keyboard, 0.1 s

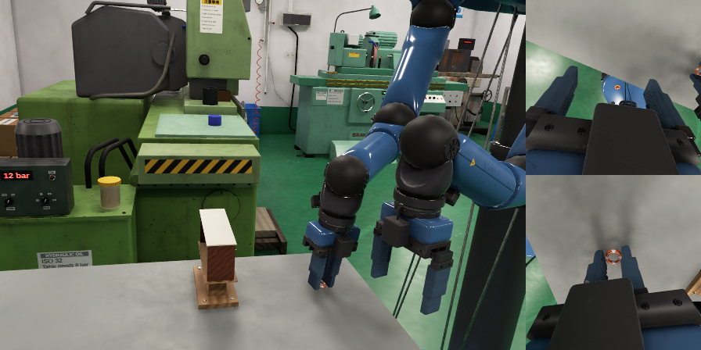R 140 445 745, -10 99 5, -89 -7 -46, 23. L 233 343 569, 0 100 0, -46 0 89, 94. Camera 1322, 2 30 95, 100 -5 0

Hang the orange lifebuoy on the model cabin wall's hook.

R> a3 r6 w2 i2 q2 j3 x2
